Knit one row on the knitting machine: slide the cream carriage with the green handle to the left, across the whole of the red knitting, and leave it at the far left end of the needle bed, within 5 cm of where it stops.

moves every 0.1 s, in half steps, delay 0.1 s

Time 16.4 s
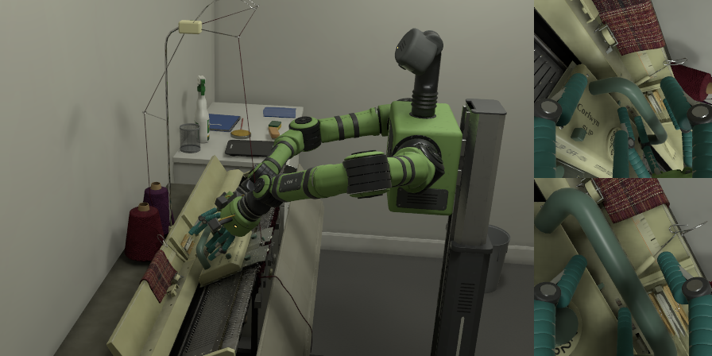C521 R463709661434568469426433509072e531659741 L469696636437573527426433509072e553626578

hold
R502498500
R511488506
R525474518 L500502502
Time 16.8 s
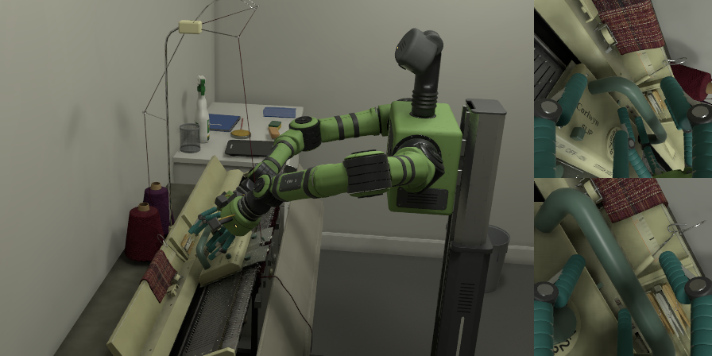C521 R463708661434569469426433509072e531659741 L469696636437573527426433509072e553626578

R545450540 L501502516
R562434562 L501506535
R565430588 L500512557e460488532
R561436609 L498520575e444480551
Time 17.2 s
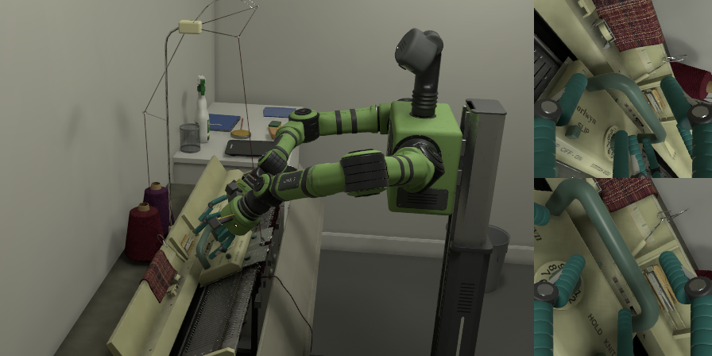C521 R471700668434568468426433509072e531655750 L469697639437573527426433509072e551626579

R549448625 L490530584e433482563
R538456627 L481540580e431500565
R528468608 L470546563e439518556
R518480579 L464546545e449528546
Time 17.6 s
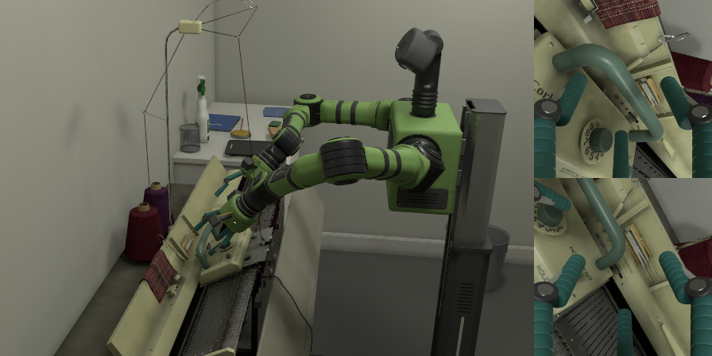C521 R479691688434568468427433509072e535650771 L467702653437573526426433509072e541624589

R511490545 L470540526e464526533
L476528515e477518522
Le487512512
hold
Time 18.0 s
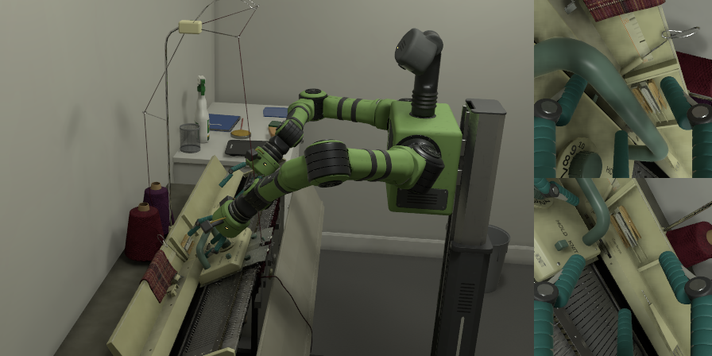C521 R481689696434568468426433509072e539648781 L463708658437573527426433509072e534628596

L498502500
L500502498500500500460
L500502498500500500460
L500500498500500500460
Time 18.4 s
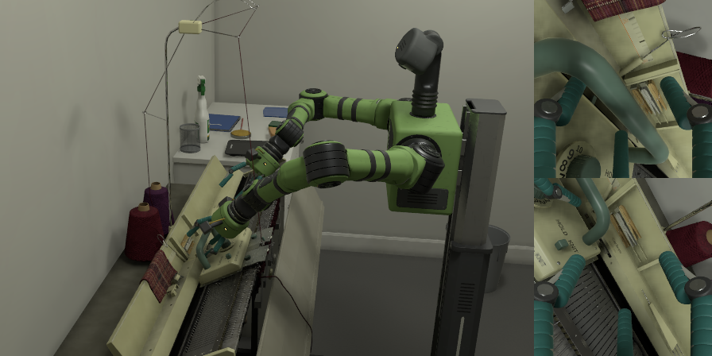C521 R481689696434568469426433509072e539648781 L462709658437573527426433509068e534628596

L500500500500500500460
L500500500500500500464
L502502500500500500500
L500502498
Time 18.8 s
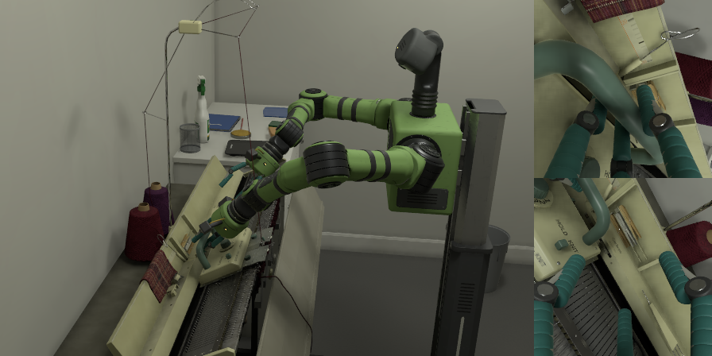C521 R481689696434568469426433509072e539648781 L462708658437573527426433509028e534628596

L499502485
L497502467
R500500500 L493502427
L489502387
L486502356
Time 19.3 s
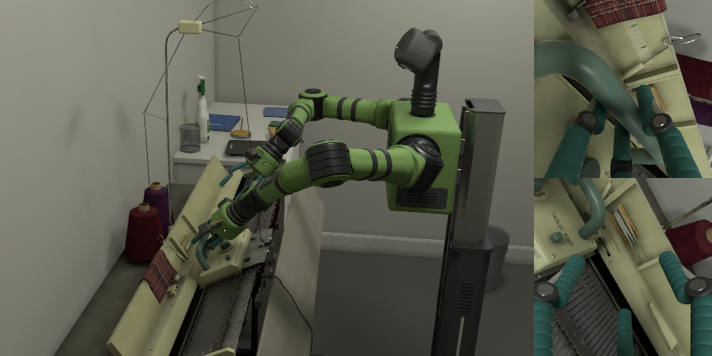C521 R481690697434568468426433509072e539648781 L462708654437573527426433509028e535628595

L484502343
L484502343
L484504345
L484502345
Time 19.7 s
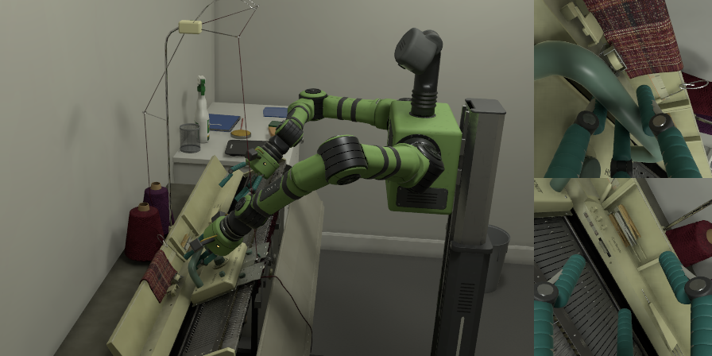C521 R481689697434568468426433509072e539648781 L459708633438573529426433509028e541623589

L482502343
L483500341
L484500345e490502510
L483500349e496522491
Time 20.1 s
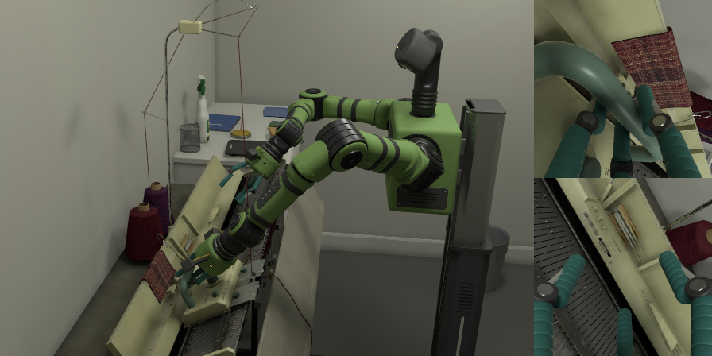C521 R481689696434568468426433509072e539648781 L456708609437572530427433509028e541617593

L484502353
L486502362
L487502377
L490502404
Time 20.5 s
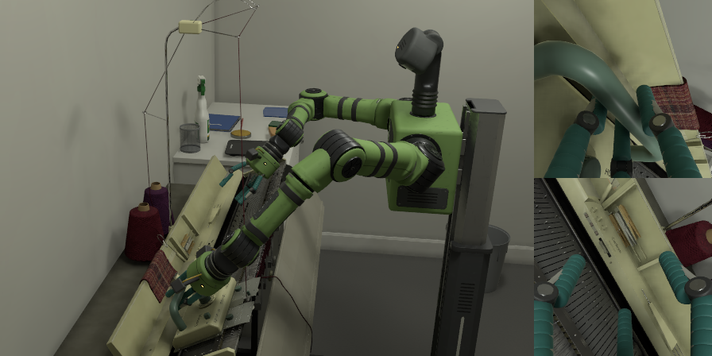C521 R481689696434568468426433509072e539648781 L454708588438572530426433509028e539622592

L492502431
L497502456
hold
hold
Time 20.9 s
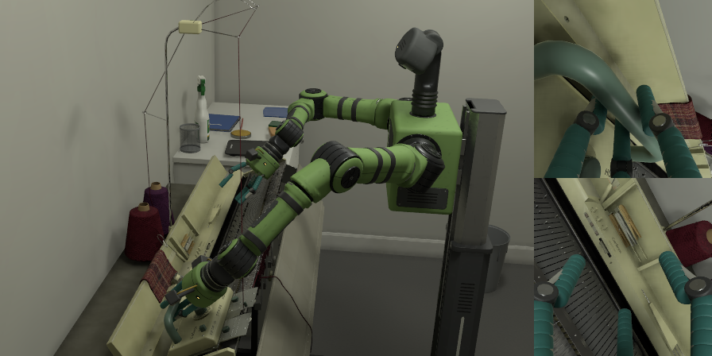C521 R481689696434568469426433509072e539648781 L453708578437572529427433509028e539627590

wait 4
R501500496
hold
hold
L501502488496496499540
L501502488496496499540
L501502488496496499540
L501502488496496499540
L501502488496496499540
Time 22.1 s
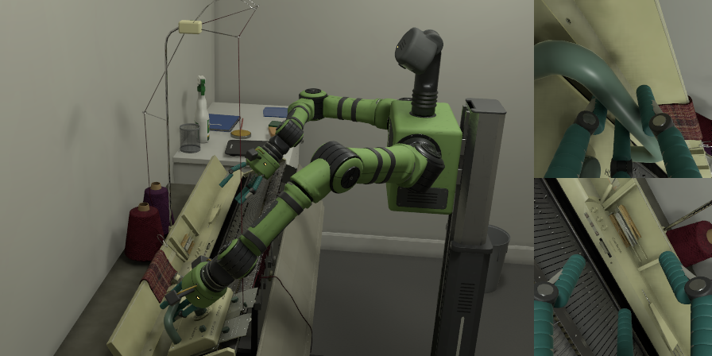C521 R481689696434568468426433509072e539648781 L453708578437572529426433509028e539628590

L501502488496496499540
L499498496498498500538
L498498502
hold
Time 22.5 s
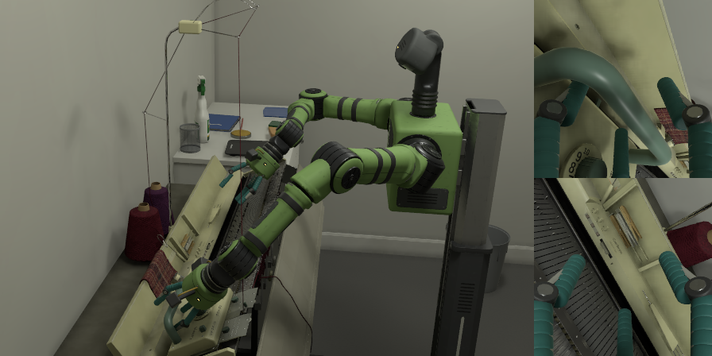C521 R481689695434568469426433509072e539648781 L453709576437573527426433509073e539627590

hold
L505494497
L514482493
L532460486
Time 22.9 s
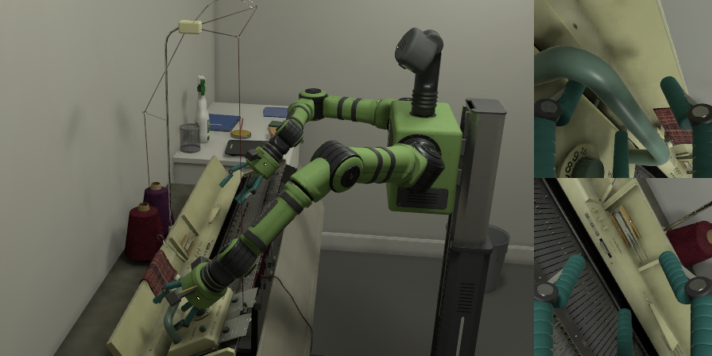C521 R481689696434568469426433509072e539648781 L453708577437573526426433509072e539627591

L551434480
L562410476
L563396475e560414498
L552400478e547424508
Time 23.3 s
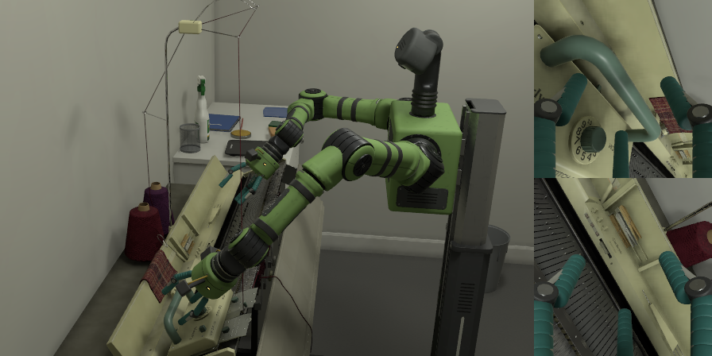C521 R481689696434568469426433509072e539648781 L459699574437573526426433509072e545618588

L534418485e537444510
R498500500 L518446492
L509472498
L502490498
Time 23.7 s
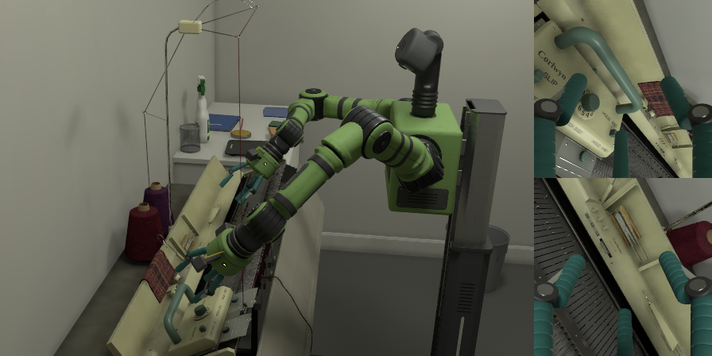C521 R481689696434568469426433509072e539648781 L466685571437573526426433509072e553607589

hold
hold
hold
hold
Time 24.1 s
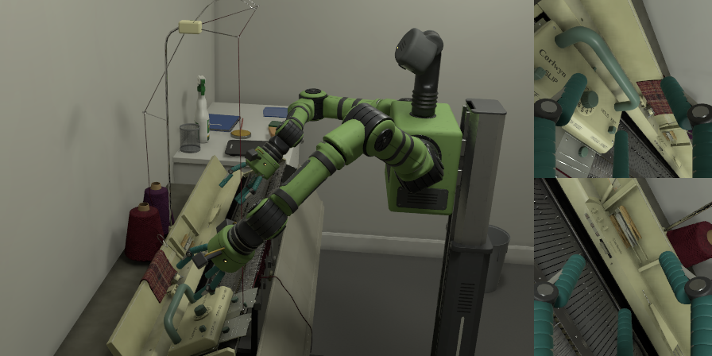C521 R481689696434568469426433509072e539648780 L467683571437573526426433509072e553606589

hold
hold
hold
hold
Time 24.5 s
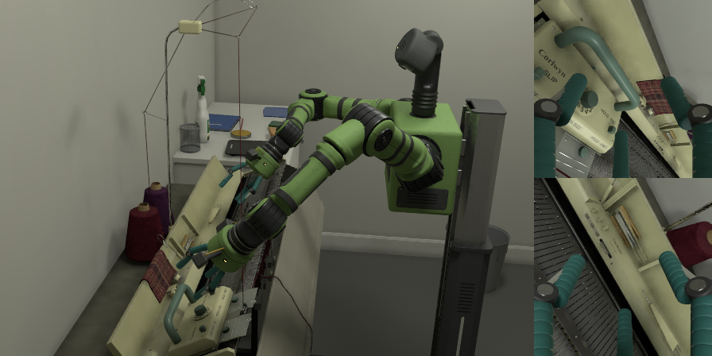C521 R481689696434568469426433509072e539648780 L467683571437573526426433509072e553606589

hold
hold
hold
hold
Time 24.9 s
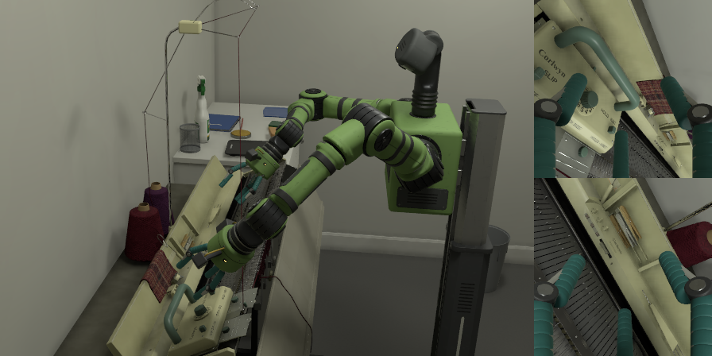C521 R481689696434568469426433509072e539648780 L467683571437573526426433509072e553606589

done
